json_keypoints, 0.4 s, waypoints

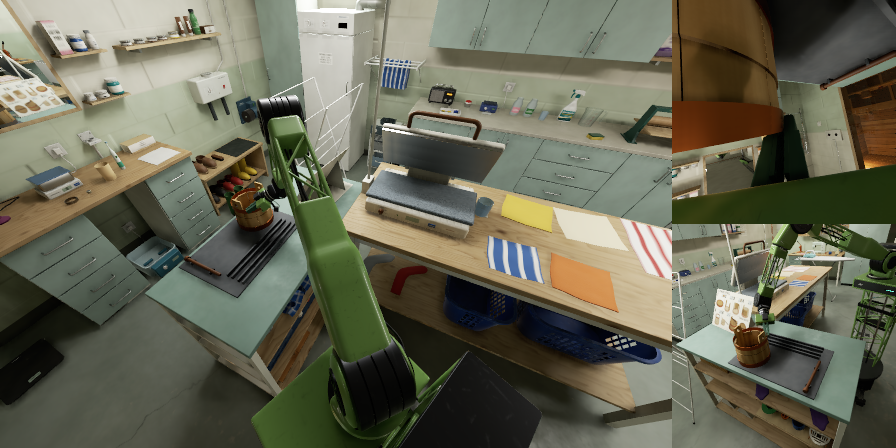R 990 -123 148, 41 73 -55, -89 46 -6, 4. Base. Camera 2 141 952, 54 -47 -70, -66 -75 0
{"arm": {"points": [940.7, -210.5, 214.1, 1000.6, -128.6, 149.0, 979.4, -117.7, 147.6]}, "base": [0.0, 0.0, 0.000]}

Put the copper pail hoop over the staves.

{"arm": {"points": [940.3, -210.2, 214.3, 1005.4, -131.0, 149.5, 974.5, -115.2, 147.1]}, "base": [-0.2, 0.1, 0.000]}
